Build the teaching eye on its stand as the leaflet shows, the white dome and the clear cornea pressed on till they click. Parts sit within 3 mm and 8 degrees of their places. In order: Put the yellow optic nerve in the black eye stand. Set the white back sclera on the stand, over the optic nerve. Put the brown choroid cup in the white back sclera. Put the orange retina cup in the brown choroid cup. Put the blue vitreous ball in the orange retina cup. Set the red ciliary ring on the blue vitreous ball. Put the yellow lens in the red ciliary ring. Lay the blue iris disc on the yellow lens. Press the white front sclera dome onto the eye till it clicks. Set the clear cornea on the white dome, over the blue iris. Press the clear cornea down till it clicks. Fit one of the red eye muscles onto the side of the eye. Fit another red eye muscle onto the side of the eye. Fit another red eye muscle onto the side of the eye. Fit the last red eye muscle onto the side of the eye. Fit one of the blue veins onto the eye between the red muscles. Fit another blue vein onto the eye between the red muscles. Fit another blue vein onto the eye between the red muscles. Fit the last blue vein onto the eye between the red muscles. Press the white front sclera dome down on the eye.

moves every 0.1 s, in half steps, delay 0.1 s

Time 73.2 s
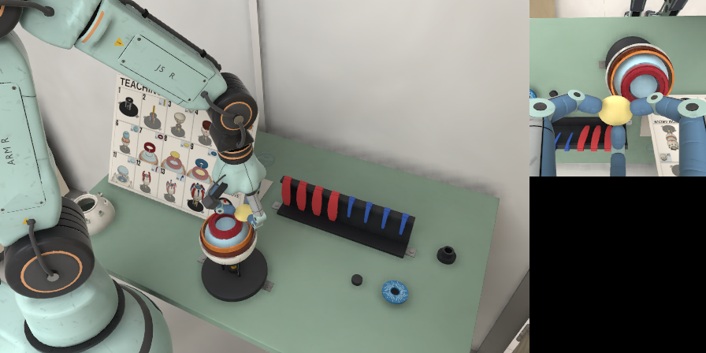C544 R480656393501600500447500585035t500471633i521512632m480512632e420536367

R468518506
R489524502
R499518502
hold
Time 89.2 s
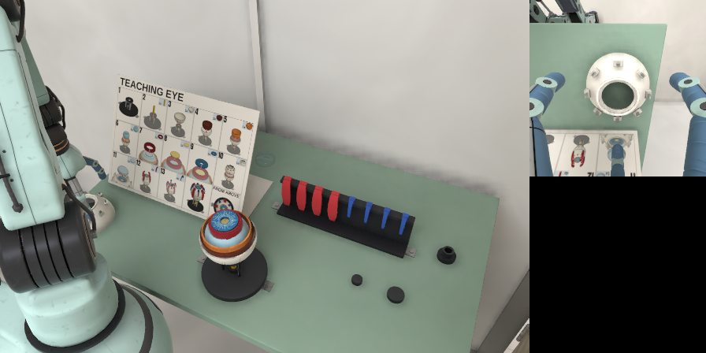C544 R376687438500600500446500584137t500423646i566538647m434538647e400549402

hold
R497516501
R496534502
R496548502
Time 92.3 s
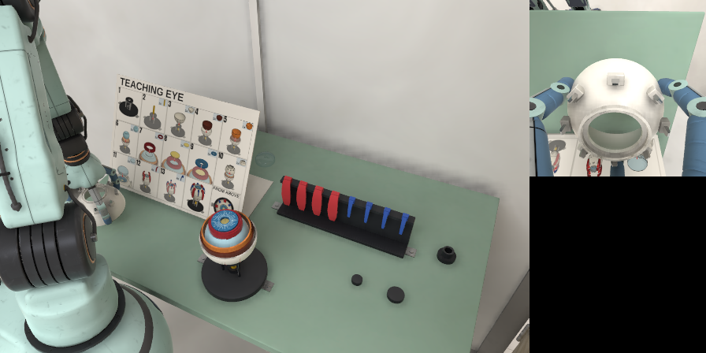C544 R389691435500600500446500584109t500435648i553529647m446530647e404550405

R593448473
R591450472
R590450469
R591448468
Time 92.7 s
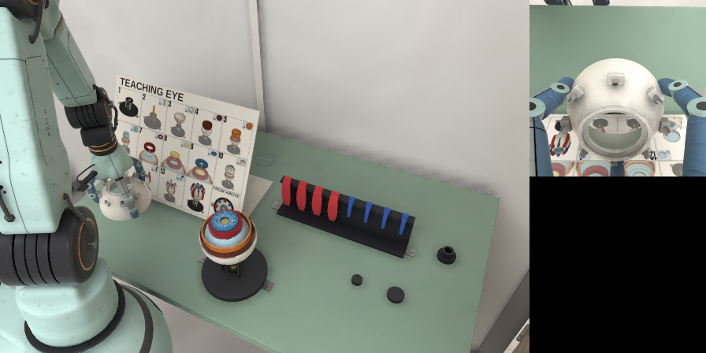C544 R410679429499600500446499584109t500435648i553529647m446530647e415542390

R591448465
R587448463
R585450459
R587448456
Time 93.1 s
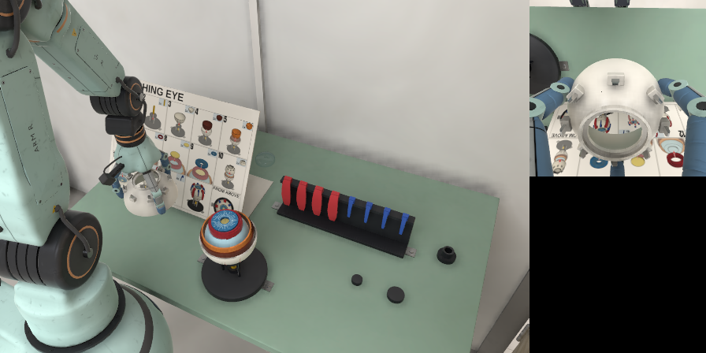C544 R431667420499600501446499584109t500435648i553529647m446530647e418536368

R586450453
R587454448
R586460446
R588472442
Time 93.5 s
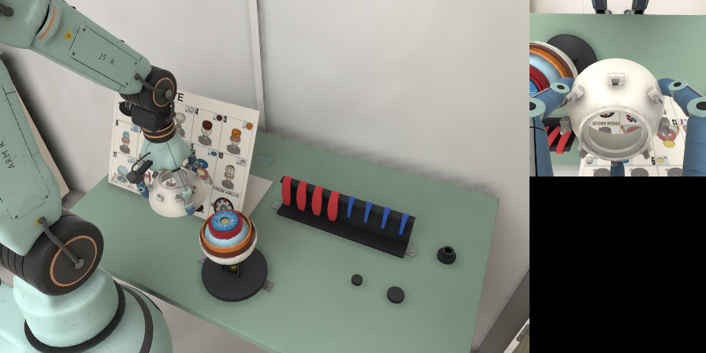C544 R448658411499600501446499584109t500435648i553529647m446530647e414535360

R591486439
R583500439
R574510447
R552528462
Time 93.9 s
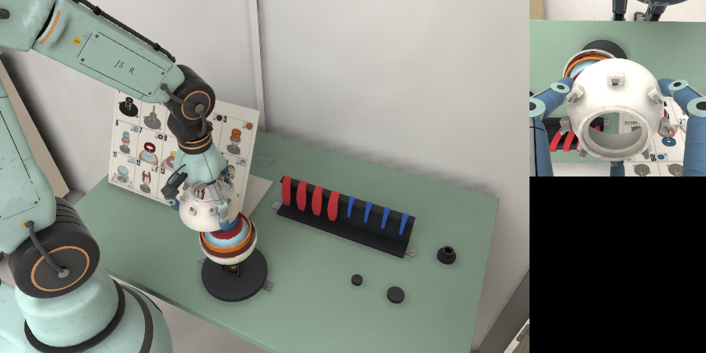C544 R466655398499600501446498584109t500435648i553529647m446530647e412535361

R527544479
R513546491
R504538498
R500522500
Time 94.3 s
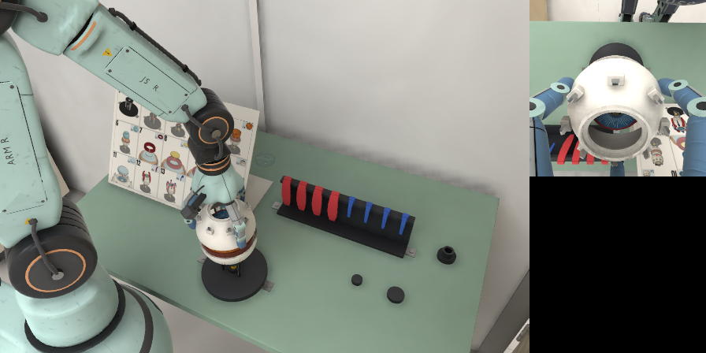C544 R472664394499600500446499584109t500435648i553529647m446530647e420536367

Ri468483496m534483496
hold
hold
R500502500
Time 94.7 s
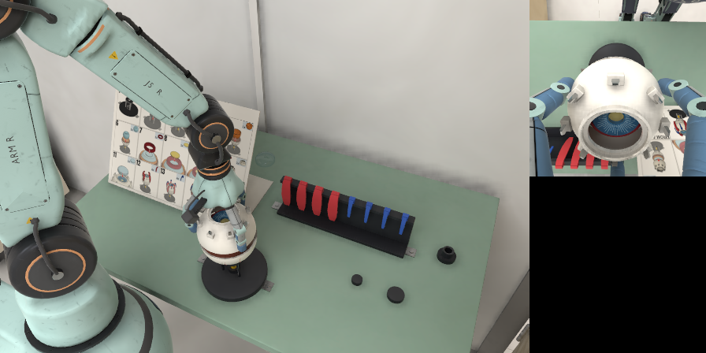C544 R472666394500600500446500584109t500435648i553529647m446531647e423536368

R500506500
R500508500
R500510500
R500512500
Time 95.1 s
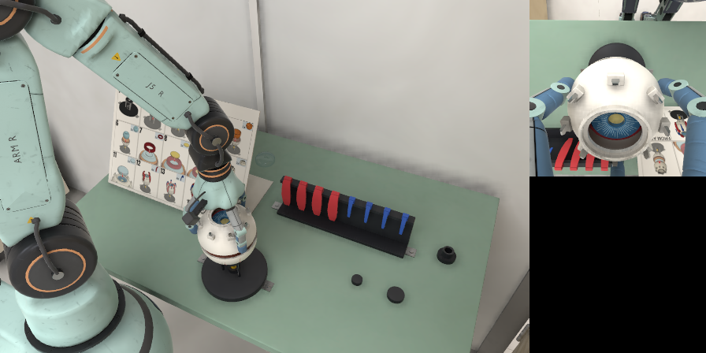C544 R472667394500600500446500584109t500435648i553529647m446531647e424536369

R500512500
R500508500
hold
hold
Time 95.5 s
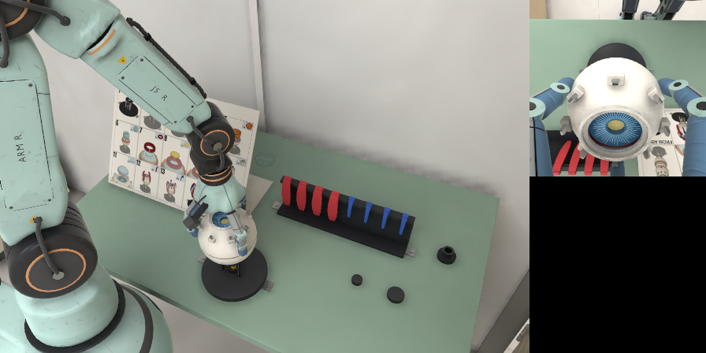C544 R472670394500600500446500584109t500435648i553529647m446531647e426537370

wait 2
R501498498
hold
R500500500
R500504500
R500508500
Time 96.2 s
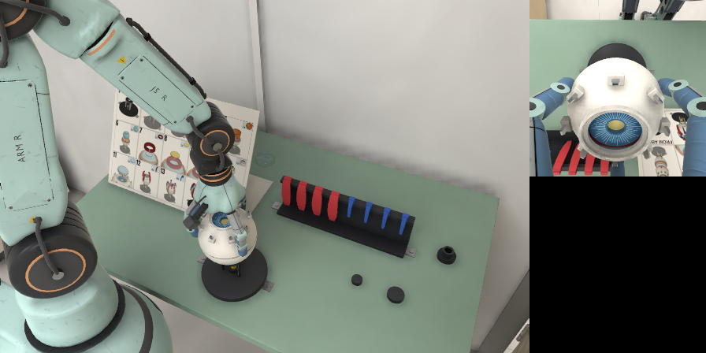C544 R472670394500600500446500584109t500435648i553530647m446531647e426537370

R500510500
R500512500
R500516500
R500518500m532482496
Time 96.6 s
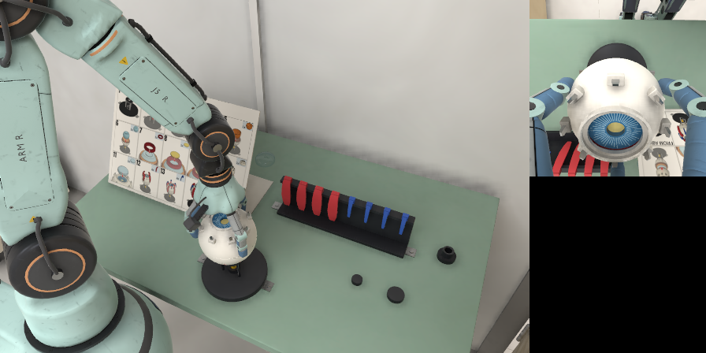C544 R472670394500600500446500584109t500435648i553530647m447531647e427537371

R500522500
R500526500
hold
hold
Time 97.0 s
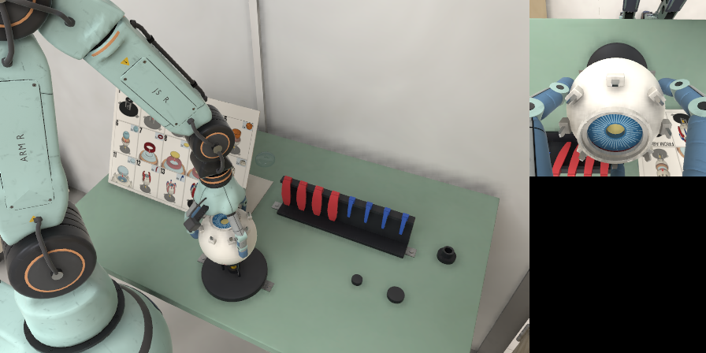C544 R472671394500600500446500584109t500435647i554529647m447531647e427537371

R501510498
R501500498
R501500498
hold
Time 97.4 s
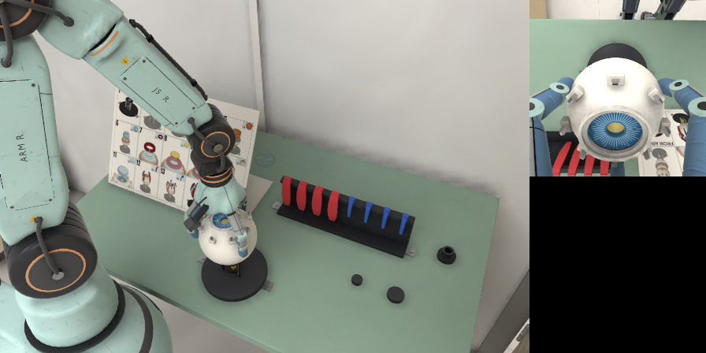C544 R472670394500600500446500584109t500435647i553529647m447530647e427537371

hold
R500500500
R499500502
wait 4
R499500502
hold
hold
hold
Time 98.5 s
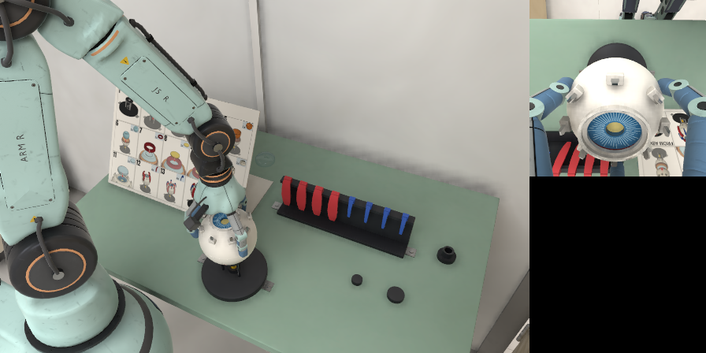C544 R472670394500600500446500584112t500433647i555530647m445531647e427537371

Rt500512501i484491500m516491500
Rt500501500i500500501m500500501
Rt500498500i502501500m498501500
Rt500496500i503502500m497502500
R500502500t500491500i509506500m492505500
Ri508506500m492505500
Rt500497499
Rt500502499m499502499
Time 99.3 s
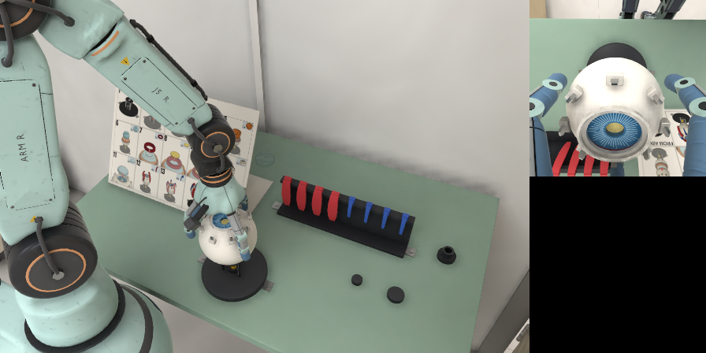C544 R472671394500600500446500584130t500424647i563535647m437535647e427537371

Rt500502500
Rt500501500
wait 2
R500482500498498499500
R500460500498496499500
R501440503500492500500
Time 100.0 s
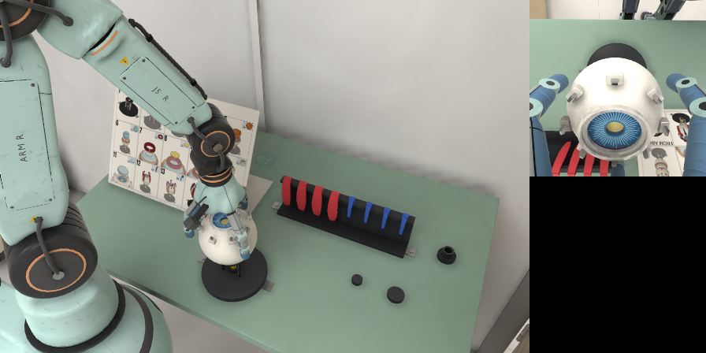C544 R472669394500600500445500584130t500427647i563536647m437537646e425537370

R507432507500484500500t500506500i496498499m506496500
R521442523500480500500t500512500i491495499m511493500
R537460540499480502500t500511500i490495500m511493501
R557478560499472502500t500508500i489494500m511493500
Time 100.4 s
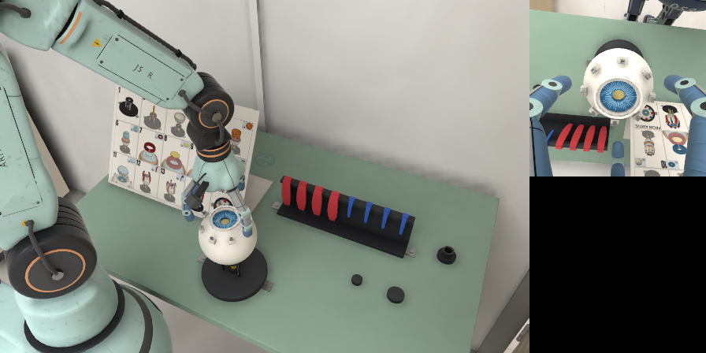C544 R474656396501600500437501578118t500433647i559533647m443533646e417535365

R574490577500462500500t500504500i489494500m511494500
R584502588500454500500t500504500i490494500m510494500
R584514588500448500500t500506500i489494500m509495500
R582528587503446499500t500508500i495498500m504498500
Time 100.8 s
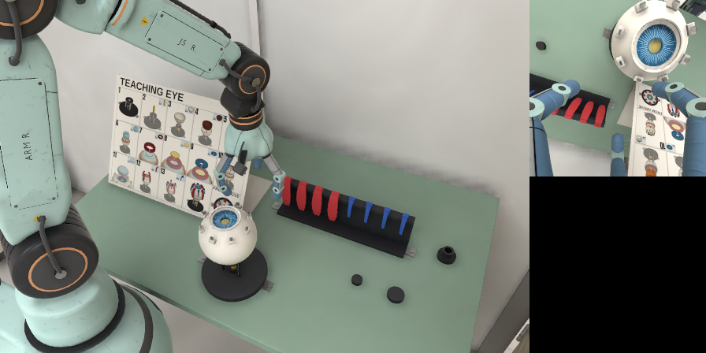C544 R489653412500600499418501557092t500441647i546526647m456525647e430539374

R579538588503444499500t500509500i496498500m504498500
R575544587501446498500t500509500i497498500m502499500
R570546591501446498500t500501500i495497500m505497500
R563544599503446499500t500508499i485491497m514492497
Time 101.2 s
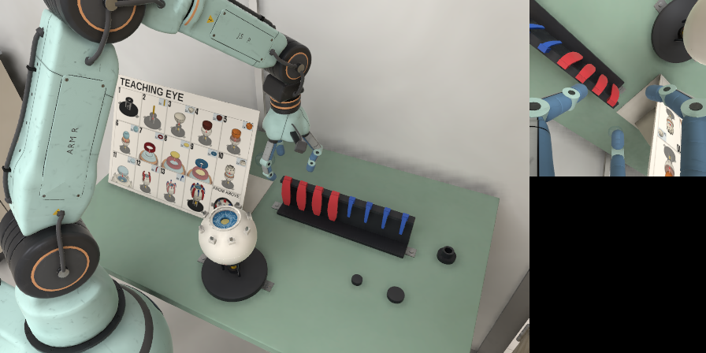C544 R506660431500600499402500519077t500452647i540523647m461522647e448549389

R553540604503448499500t500504499i496497499m504497499
R543540608501450498500t500503500i504502500m496502500
R533540608501454498500
R508540600503462499500i505503501m495503501
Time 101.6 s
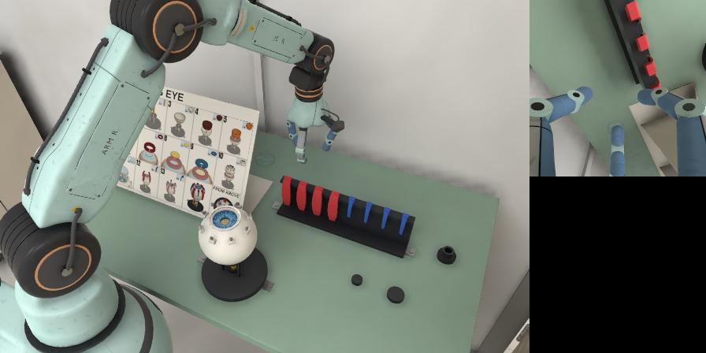C544 R518669454500600499402499480063t500457646i533519646m467519646e461565403

R477542585503470499500
R440544573503476499500
R413546566503484499500
R404546558501492498500
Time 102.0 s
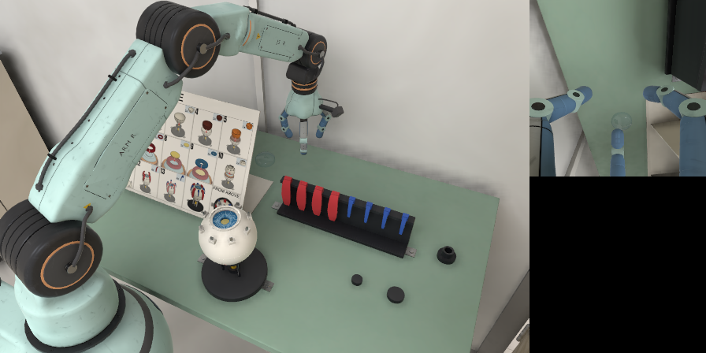C544 R513678473500600499410499456071t500456646i538522646m462521646e462578415

R408546553
R426540543
R446534530502500501500
R469534516
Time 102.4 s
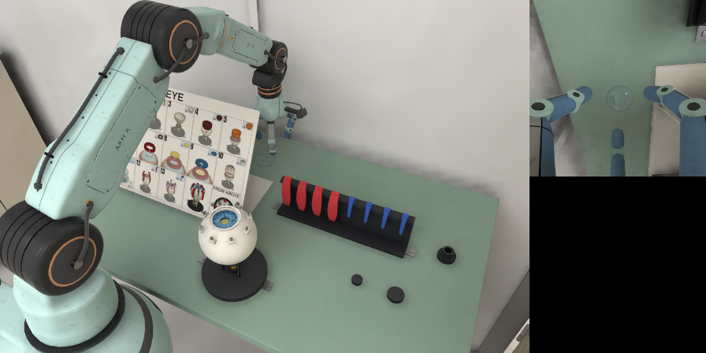C544 R494688485501600499412500453071t500456646i538522647m462521646e454580422

R490532505
R499520502
hold
hold
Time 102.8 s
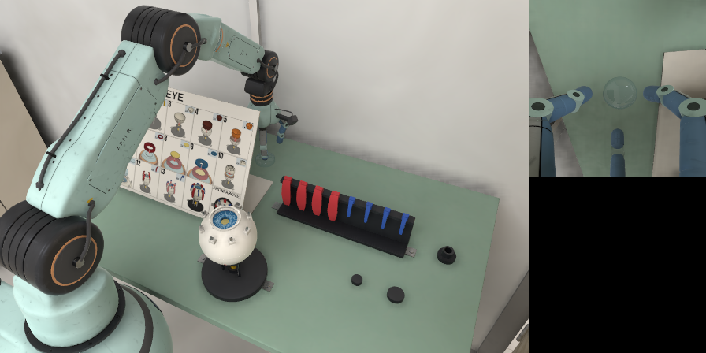C544 R490694487500600500412500453071t500456646i538522647m462521646e453583425

R497516498
R496532495
R496542495
R498538499
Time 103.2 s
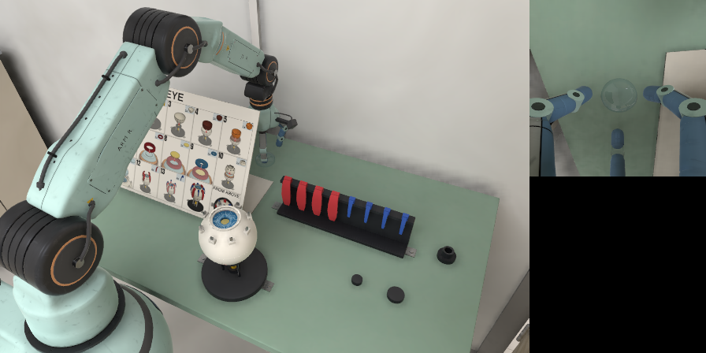C544 R489697486500600500412500453071t500456646i538522647m462521646e453584426

R500530500
R500520500
hold
R500502500
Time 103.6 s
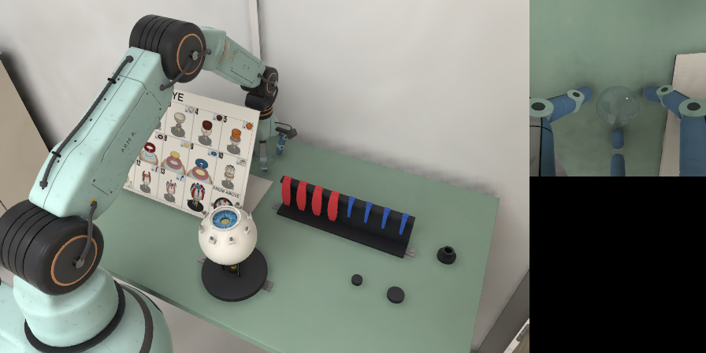C544 R489704486500600500412500453071t500456646i538522647m462521646e454588427

Rt500506500i495497500m505497500
Rt500512500i490494500m510494500
Rt500512500i490494500m510494500
Rt500511500i489494500m511494500
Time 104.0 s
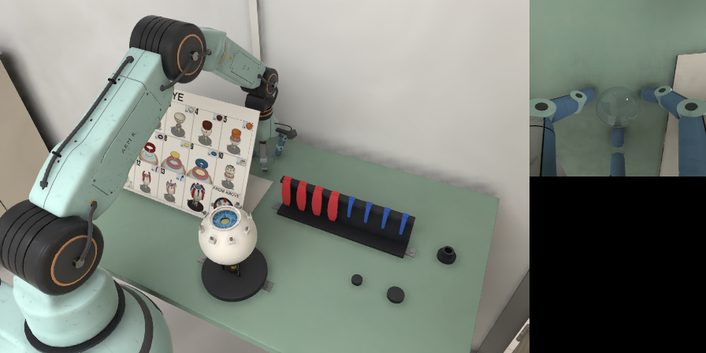C544 R489704486500600500412500453061t500462647i534519647m466519647e454588427

Rt500502499i496498499m504498499
Rt500508496i488493495m512493495
Rt500515494i481489491m520489491
Rt500516494i480489491m520489491
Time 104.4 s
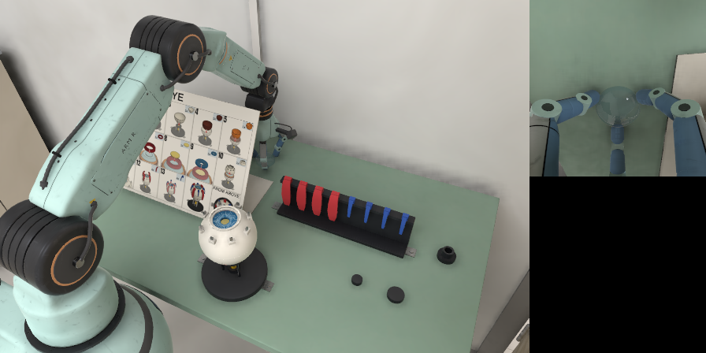C544 R489704486500600500412500453051t500467646i530517646m471516646e454588427

Rt500515495
Ri481490492
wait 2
R500482500
R504462498
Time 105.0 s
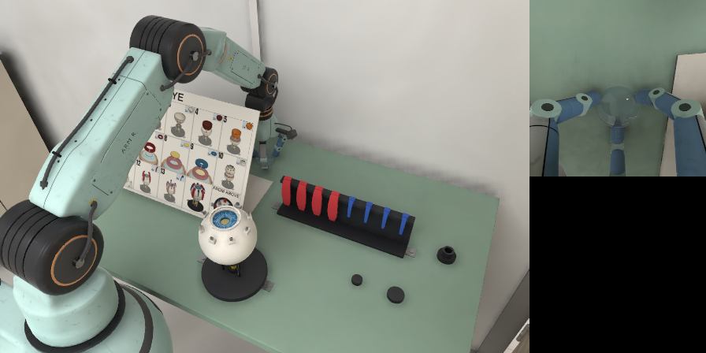C544 R489704486500600500412500453051t500467646i529516646m471516646e454588427

R525448487
R547444475
R567442464
R577444456
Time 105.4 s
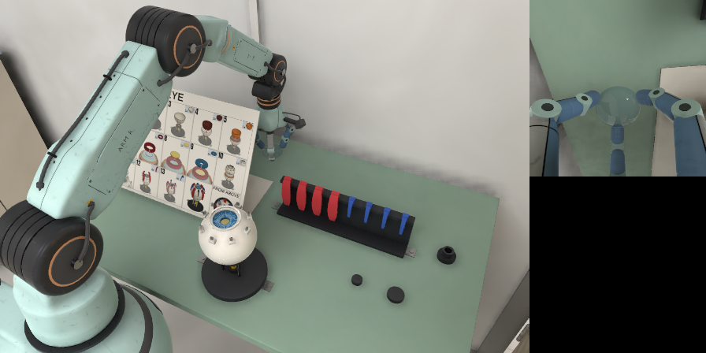C544 R496693483500600500412500453051t500467646i529516646m471516646e456583423

R583444455
R581444454500502500500
R574444447500510500500
R558444438498520499500
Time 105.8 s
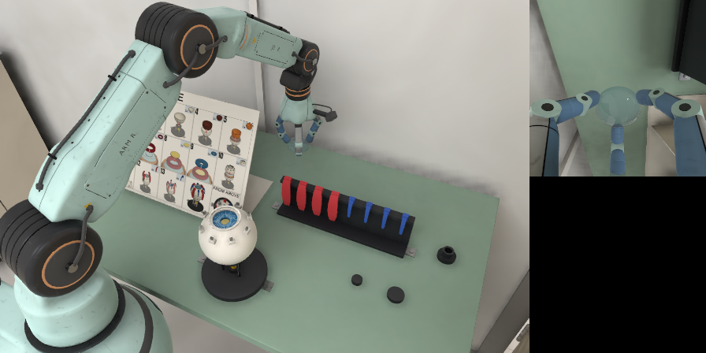C544 R514680473500600501411500454051t500467646i529516646m471516646e462578415

R529448421498530499500
R496454410500538500500
R473458405500546500500
R464460404498550499500
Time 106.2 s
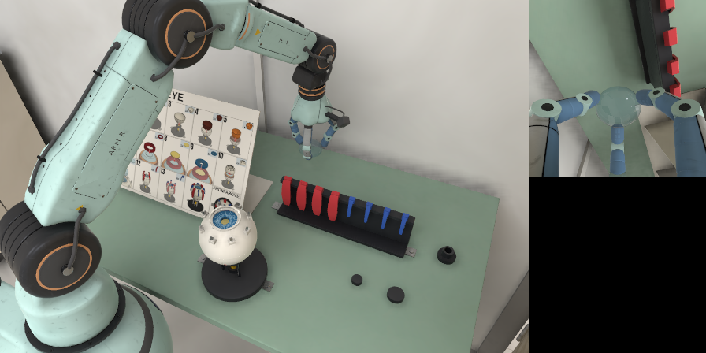C544 R518669454500600501402500478051t500467646i529516646m471516646e462568405

R457462407497554501500
R451464410499556502500
R441468413499558502500
R434470418499558502500
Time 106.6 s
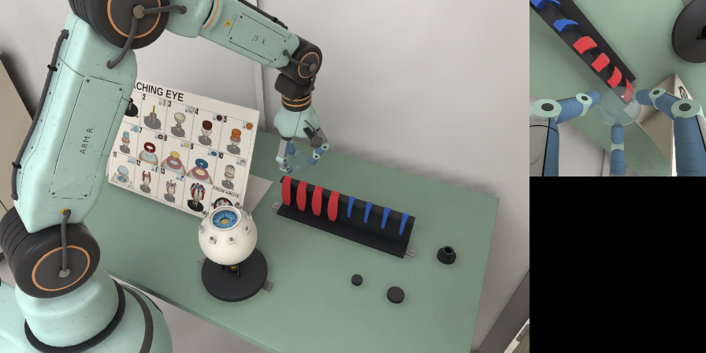C544 R508661434501600501402500520051t500467646i529516646m471516646e452552392

R430470420497556501500
R427472421497556501500
R427476421499554502500
R427478421499550502500
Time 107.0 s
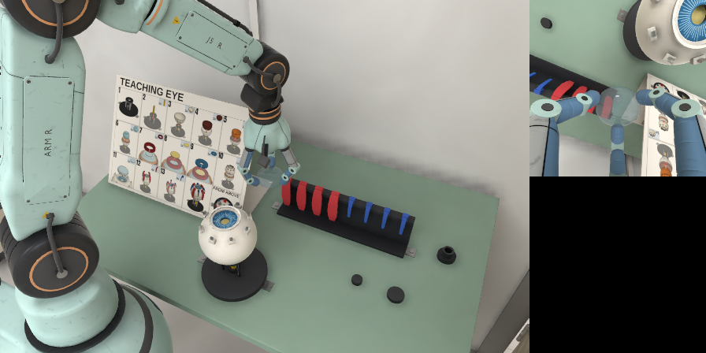C544 R493655416501600500419501559051t500467646i529516646m471516646e436541379

R427482421499544502500
R429486425499536502500
R439492435499526502500
R454498450497516501500
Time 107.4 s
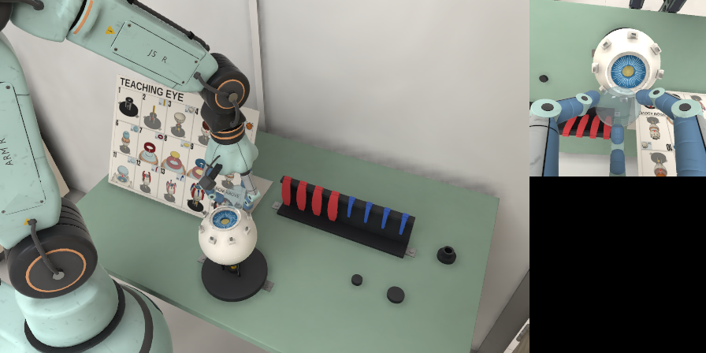C544 R477651399501600501441500581051t500467646i529516646m471516646e419535366

R473510471497508501500
R490520489
R498516499
hold
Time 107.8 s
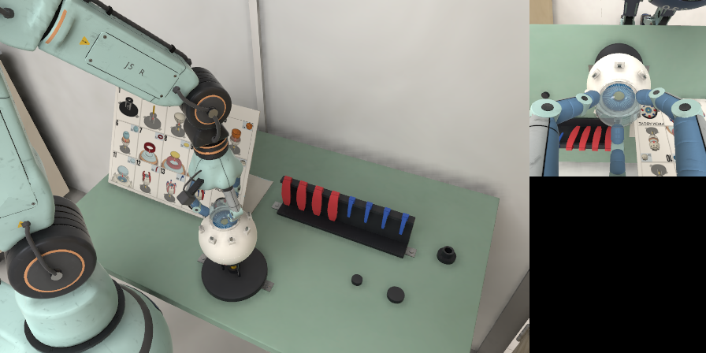C544 R472654393501600500446501584051t500467646i529516646m471516646e413535363

hold
R500500500
hold
R502504501
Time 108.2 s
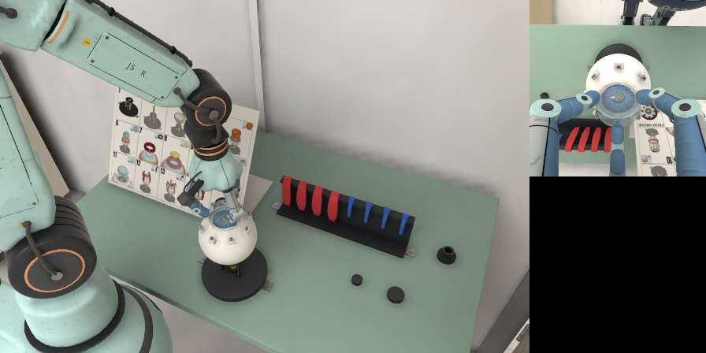C544 R472654393500600499445501584051t500467646i529516646m471516646e414535363

R500508500
R499508502
R499508502
R500508500
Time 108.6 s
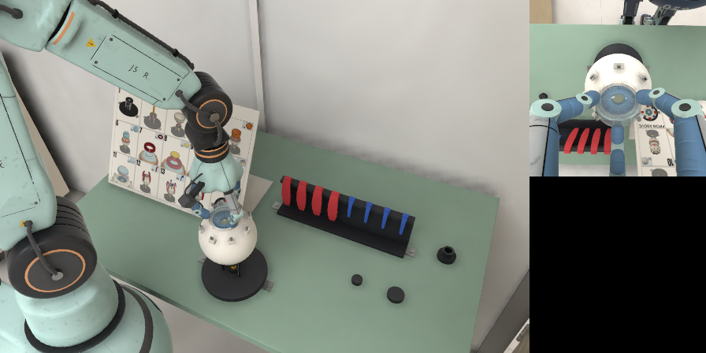C544 R472656393500600499445501584051t500467646i529516646m471516646e415535364

R501508498t500511497i485492495m514491495
Rt500504499i495497499m505497499
Rt500499500i501500500m499501500
Rt500497500i503502500m498502500
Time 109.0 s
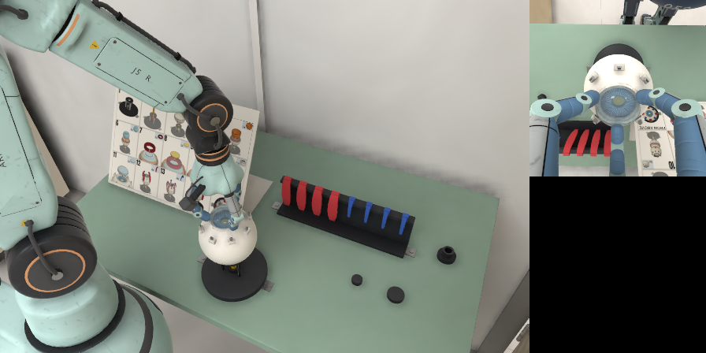C544 R472657393500600499445501584052t500466646i530517646m470516646e416535365

Rt500496500i503502500m497502500
hold
Rm498501500
Rt500499500i501501500
Rt500499500m499501500
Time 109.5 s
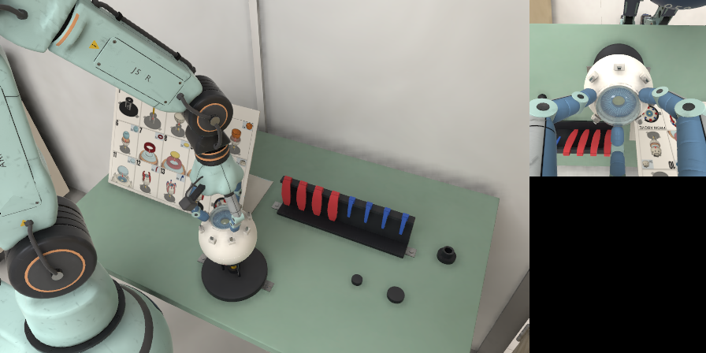C544 R472657393500600499445501584061t500462646i534519646m467519646e416535364

Rt500499500m499501500
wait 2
R498488499
R497478501t500505500i495497500m505497500
R497478501t500511500i490494500m510494500
R500484500t500511500i490494500m510494500
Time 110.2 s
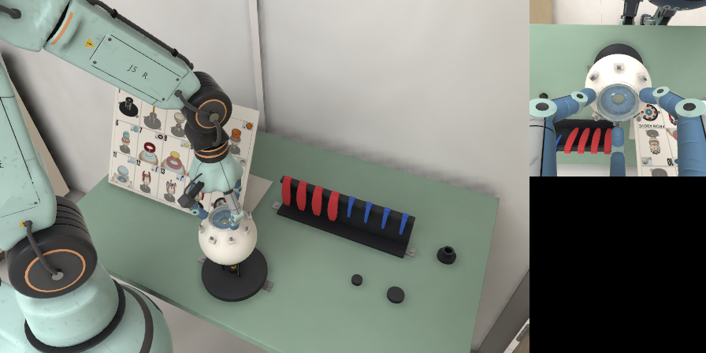C544 R472655393500600500445501584060t500462646i533519646m467519646e414535363

R501492498t500502500i497498499m503498499
Rt500507498i490495497m510494497
Rt500502499i497499499m503499499
Rt500507499i492496498m508496498
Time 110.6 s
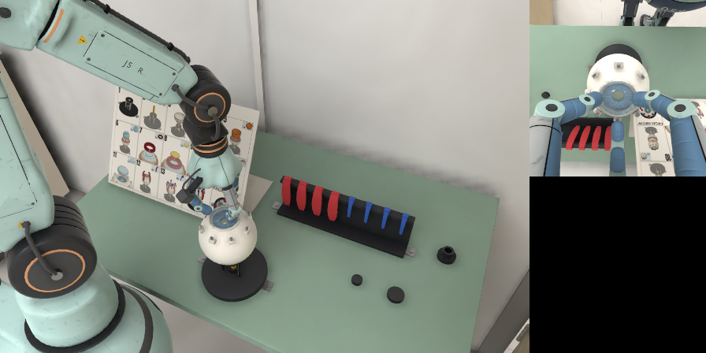C544 R472653393500600500445501584039t500472646i524513645m476513646e412535362

Rt500498501i502501501m498501501
Rt500504499i495497498m505497498
Rt500498501i503502502m497502502
Rt500504499i495497499m505497499
Rt500510497i488493495m512493495
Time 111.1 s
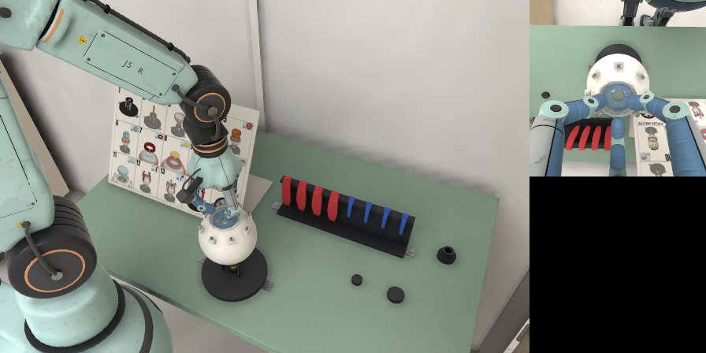C544 R472653393500600499445501584030t500476645i519511645m481511645e412535362

Rt500498501i502501501m498501501
R500506500t500495502i507504503m493504503
R500512500
R499514502
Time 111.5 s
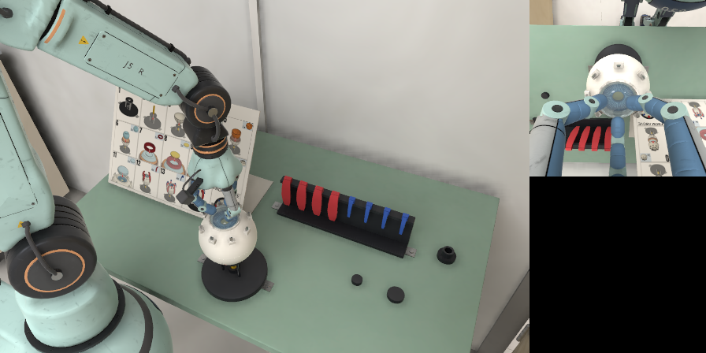C544 R472654393501600500445501584031t500475646i520511646m481511646e413535363

R498514499
R498518499i502501501m498501501
R500522500
R501526498i502502502m498502502
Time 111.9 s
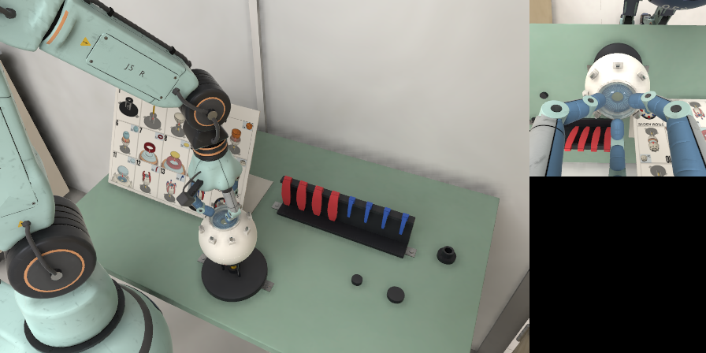C544 R472654393501600500445500584032t500475646i521511645m479511645e414535363

R499528497t500504499i497499500m502500500
R499530497t500505498i494498499m505498499
Rm505498500
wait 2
R499510497t500504499i495499501m504499501
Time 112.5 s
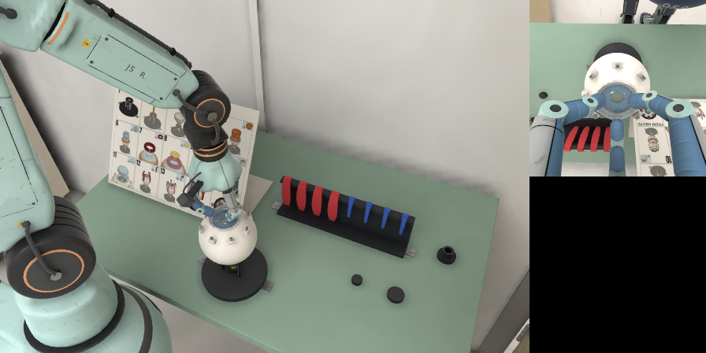C544 R472655393501600501445500584033t500475646i521511644m479511644e414535363

R499492497t500501500i499501502m500501502
R501480498t500495501i504504502m496503502
R501470498t500499501i501501501m500501501
R500468500t500505499i494496498m506497498
